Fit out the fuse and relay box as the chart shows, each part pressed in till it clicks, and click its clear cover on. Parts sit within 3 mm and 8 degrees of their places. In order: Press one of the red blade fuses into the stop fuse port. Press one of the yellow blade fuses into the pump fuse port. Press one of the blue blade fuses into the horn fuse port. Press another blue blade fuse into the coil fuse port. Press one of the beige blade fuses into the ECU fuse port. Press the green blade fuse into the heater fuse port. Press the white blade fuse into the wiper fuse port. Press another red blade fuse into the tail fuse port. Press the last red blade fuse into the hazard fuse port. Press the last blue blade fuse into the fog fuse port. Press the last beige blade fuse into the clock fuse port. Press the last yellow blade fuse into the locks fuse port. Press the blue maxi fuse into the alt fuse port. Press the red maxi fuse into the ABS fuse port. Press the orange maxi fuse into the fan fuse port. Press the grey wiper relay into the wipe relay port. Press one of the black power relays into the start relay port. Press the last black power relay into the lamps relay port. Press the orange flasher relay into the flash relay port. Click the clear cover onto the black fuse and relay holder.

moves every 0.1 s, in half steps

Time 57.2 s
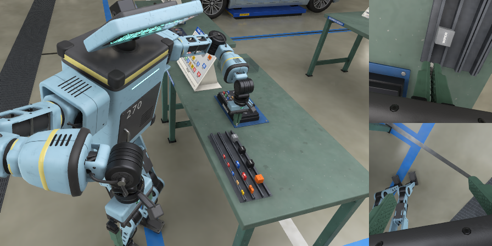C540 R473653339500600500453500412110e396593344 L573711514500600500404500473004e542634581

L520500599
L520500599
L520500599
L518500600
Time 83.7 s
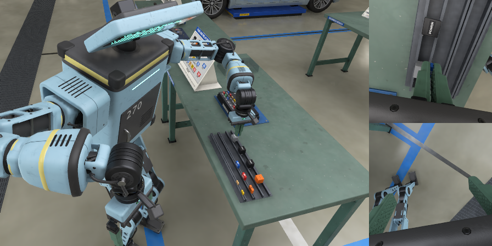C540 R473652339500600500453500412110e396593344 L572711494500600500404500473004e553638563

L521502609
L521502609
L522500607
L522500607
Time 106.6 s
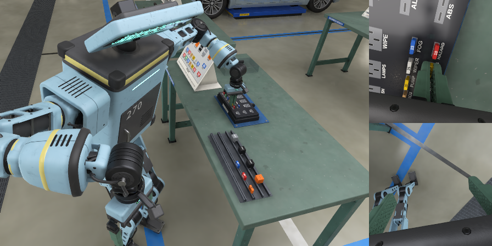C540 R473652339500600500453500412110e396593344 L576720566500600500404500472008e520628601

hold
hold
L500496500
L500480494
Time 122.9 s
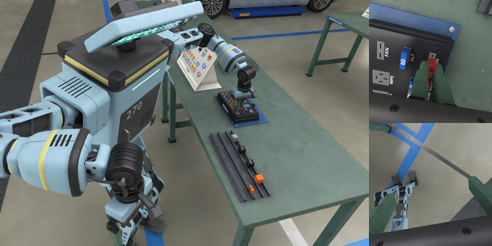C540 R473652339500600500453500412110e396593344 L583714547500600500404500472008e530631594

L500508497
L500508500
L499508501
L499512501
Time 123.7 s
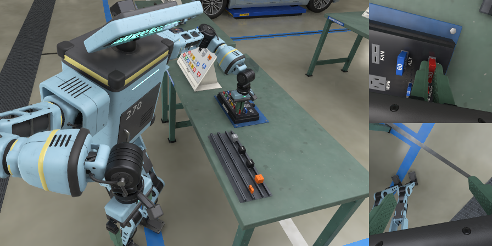C540 R473653339500600500453500412110e396593344 L583718547500600500404500472008e531632593

L500528500
L500522500
hold
hold
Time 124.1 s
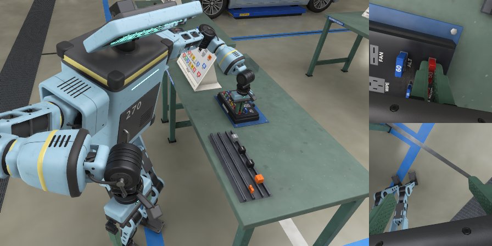C540 R472653339500600500453500412110e396593344 L583719547500600500404500472008e531632593

L501510499
L501502499
L501500499
L501500499500500500514
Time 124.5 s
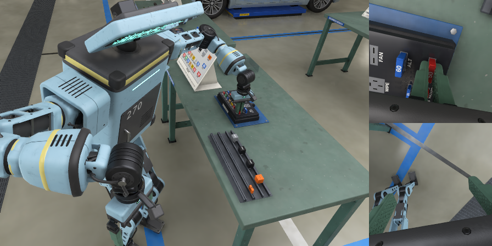C540 R473653339500600500453500412110e396593344 L583719547500600500404500472008e531632593

hold
hold
hold
L500496500
L499476499
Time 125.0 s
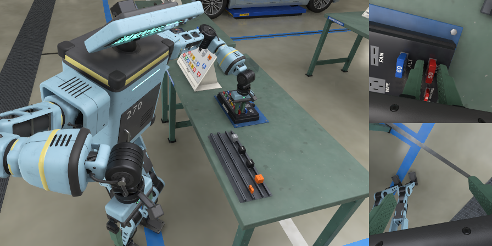C540 R473652339500600500453500412110e396593344 L583719547500600500404500472022e531632593

L499458490
L498462459
L498476426500500500503
L499488404e546506458
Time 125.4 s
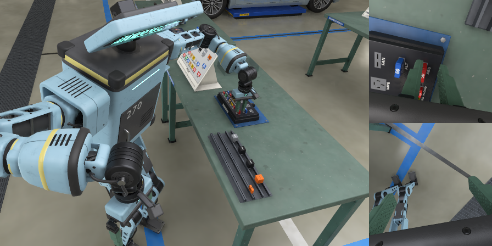C540 R473652339500600500453500412110e396593344 L583711538500600500404500472025e533632591

L498496394e553506446
L497498389500502500500
L495500391
L495502391
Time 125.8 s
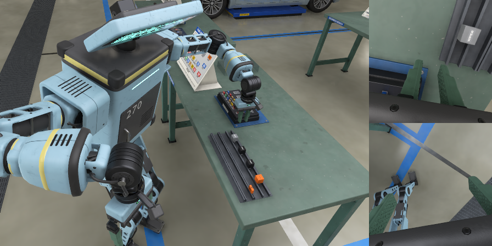C540 R473653339500600500453500412110e396592344 L582711514500600500404500473025e545634578

L497502389
L497500389e545510419
L497500389e541506414
L496500392
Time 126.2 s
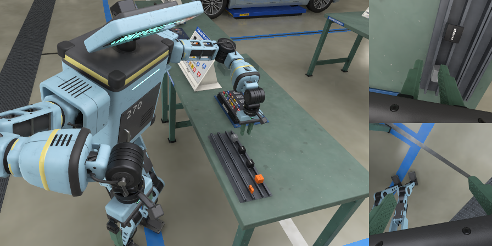C540 R473653339500600500453500412110e396593344 L581711490500600500404500473025e554637559

L496500392
L496500392
L497500389
L497502389499502499500e510506399
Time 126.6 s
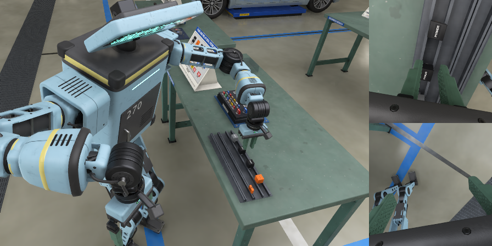C540 R473652339500600500453500412110e396593344 L580711466500600500404500473025e559640537

L495506391e502504395
L496510392e495510394
L498516394e485514392
L496524395
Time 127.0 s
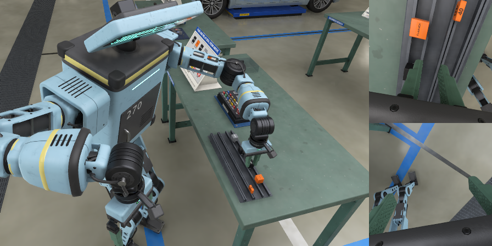C540 R473653339500600500453500412110e396593344 L579713442500600500404500474025e558642513

L497522399
L497524419
L499518439
L501510469
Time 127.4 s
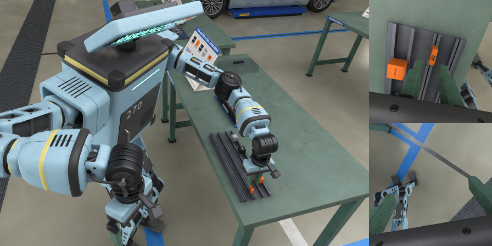C540 R473653339500600500453500412110e396593344 L578718423499600500404500474025e550646492

hold
L501500501
hold
L500502500
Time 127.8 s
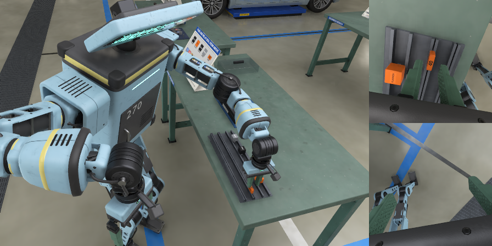C540 R473652339500600500453500412110e396593344 L578718422500600500404500474025e549646491

L500516500
L499532499
L499536499
L500532500
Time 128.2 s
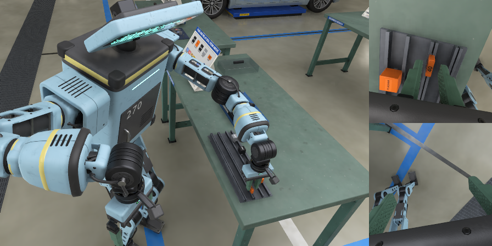C540 R473653339500600500453500412110e396593344 L578724422500600500404500474025e547649490

L501520501
L499510501
L500504500
hold
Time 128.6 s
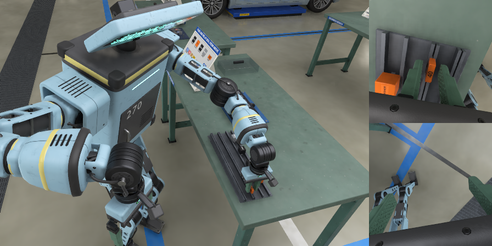C540 R473652339500600500453500412110e396593344 L578727422500600500404500474025e546651489

hold
L500500500500500500475
hold
hold
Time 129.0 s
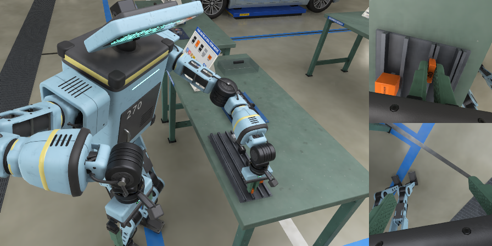C540 R473653339500600500453500412110e396593344 L578727422500600500404500474009e546651489

hold
L500496500
L500474500
L500446503e520468517
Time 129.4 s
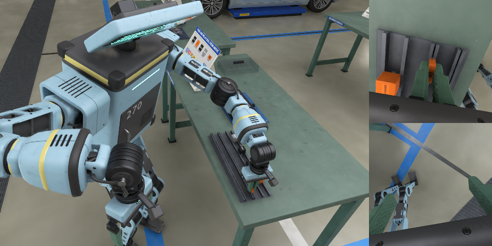C540 R473653339500600500453500412110e396593344 L578724422500600500404500474008e547650490

L503426519e531454537
L508418539e538454557
L511436566e540466580
L516462588e535478595
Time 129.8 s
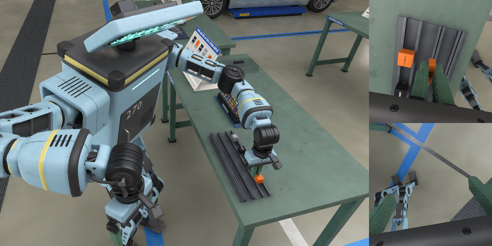C540 R473653339500600500453500412110e396593344 L580709430501600500404501474008e555640502

L520482599e527486600
L519494604e519492601
L518502606e511496598
L519500604e506494595
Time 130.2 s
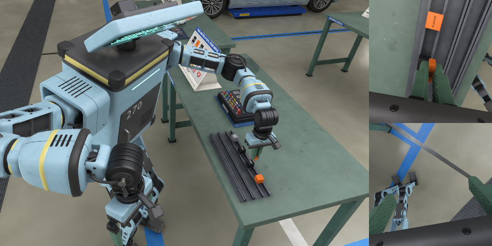C540 R473653339500600500453500412110e396593344 L584706453501600499404500474008e560638525

L519500604
L519502604
L521500603
L519502601
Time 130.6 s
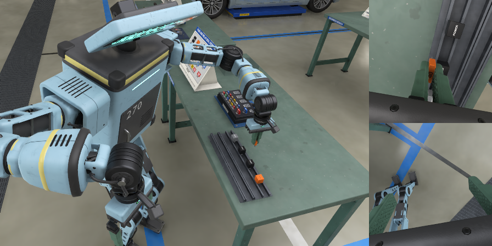C540 R473652339500600500453500412110e396593344 L588706476500600499404500474008e559637545

L519502601501498501500e479488578
L521500603e477486575
L518498603e471490572
L518500603e469492569
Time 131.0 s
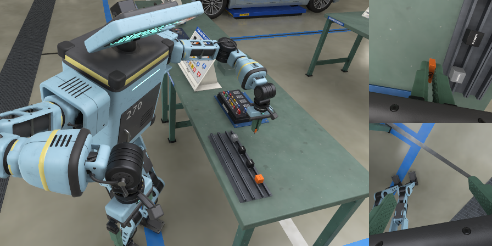C540 R473653339500600500453500412110e396593344 L593706498500600500404500473008e553635562

L521500603e469490564
L519504604e468492559
L521498603
L521498603
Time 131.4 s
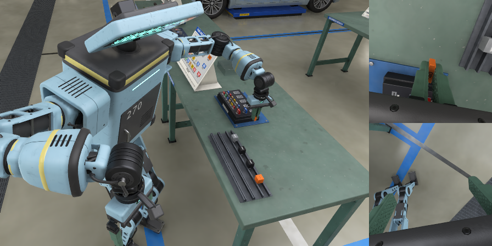C540 R473652339500600500453500412110e396593344 L597706521500600500404500473008e546633576

L519502604
L518504603
L518512600501498499500
L519522591
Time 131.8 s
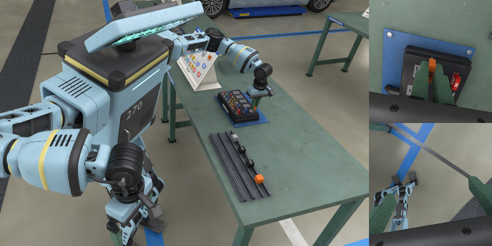C540 R473652339500600500453500412110e396593344 L602708544500600500404500472008e540633584

L511532563
L504538531
L502526511
hold
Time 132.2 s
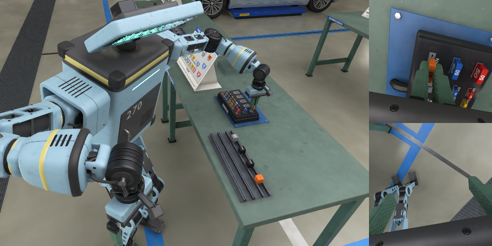C540 R473653339500600500453500412110e396593344 L603714553500600500404500472008e538634585

hold
L499500499
hold
L500504497
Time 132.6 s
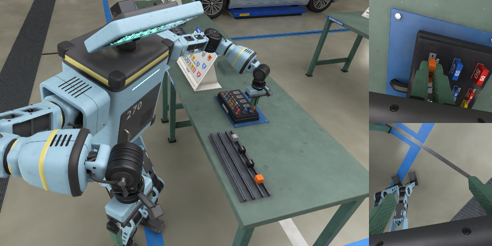C540 R473652339500600500453500412110e396593344 L603714553500600500404500472008e538634585

L500508497
L499510499
L499510499
L500512500
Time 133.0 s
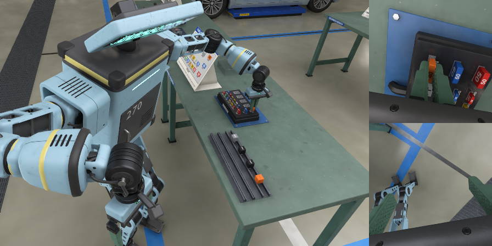C540 R473652339500600500453500412110e396593344 L603716553500600500404500472008e539635585

L500516500
L501520499
L501522499499502501500
L501526499e506502492
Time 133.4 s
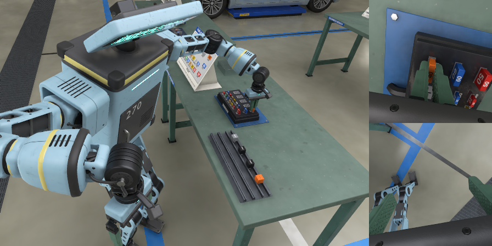C540 R472653339500600500453500412110e396593344 L603718553500600500404500472008e539636584

L501530499
L501522499
hold
hold
hold
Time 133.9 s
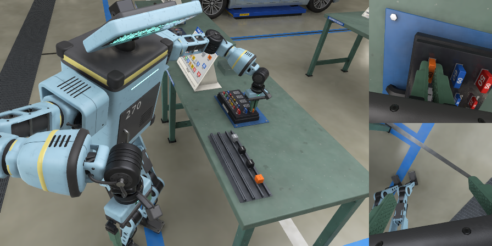C540 R472653339500600500453500412110e396593344 L603719553500600500404500472008e540635584

L501512499
L501502499
L501500499
L501500499500500500514
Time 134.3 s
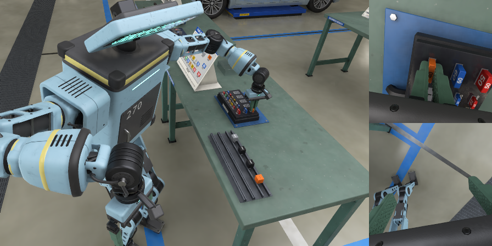C540 R473653339500600500453500412110e396593344 L603719553499600500404499473008e540635584

hold
hold
hold
L499496499
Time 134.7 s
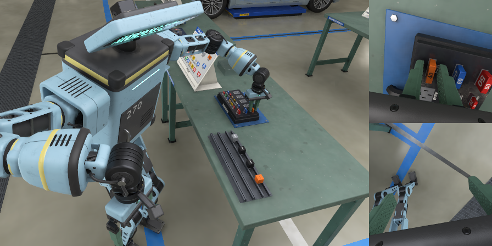C540 R473652339500600500453500412110e396593344 L603719553500600500404500473022e540635584

L499478499
L496460493
L482462468
L466474442500500500521
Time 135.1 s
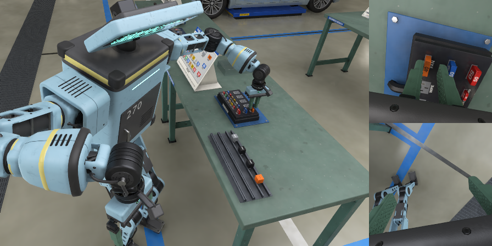C540 R473652339500600500453500412110e396593344 L602712549500600500404500472022e538633585

L454490423
L447498413500502500500
L445502410
L445506410e519504477
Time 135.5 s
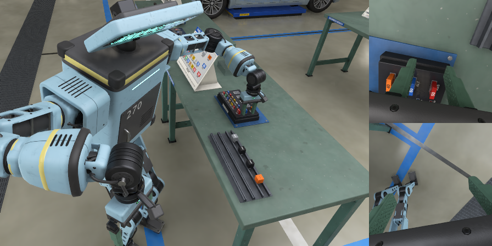C540 R473652339500600500453500412110e396593344 L590711531500600500404500473043e539634584

L446512411e524502473
L447518410
L447524413
L450524416
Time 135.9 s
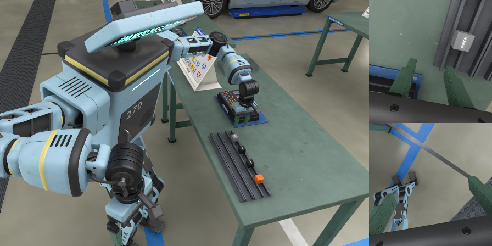C540 R473652339500600500453500412110e396593344 L578715511500600500404500473043e545636576

L459522434
L470516452499502501500
L484508474
hold
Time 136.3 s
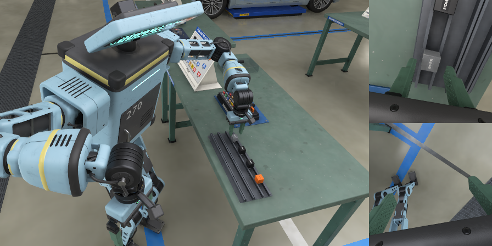C540 R473652339500600500453500412110e396593344 L572718500500600500403500474043e549639570

hold
hold
hold
L500516500
L501532501
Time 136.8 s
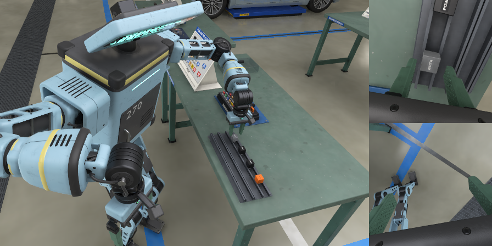C540 R473652339500600500453500412110e396593344 L572719500500600500403500474043e549640570

L501536501
L501530499
L499520499
L500510500
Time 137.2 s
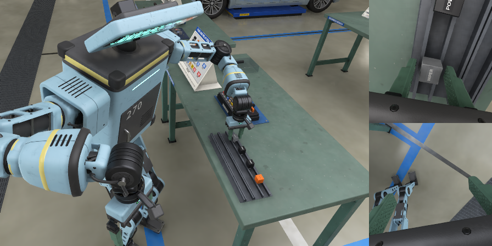C540 R473653339500600500453500412110e396593344 L572726500500600500403499474043e549643568

L501504501
hold
hold
L500500500500500500460
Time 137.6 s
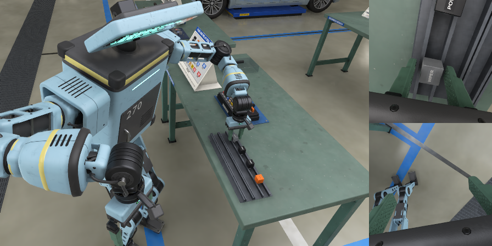C540 R473652339500600500453500412110e396593344 L572726501500600500403500474043e549643568

L500500500500500500460
L500500500500500500465
hold
L500486500e501488501
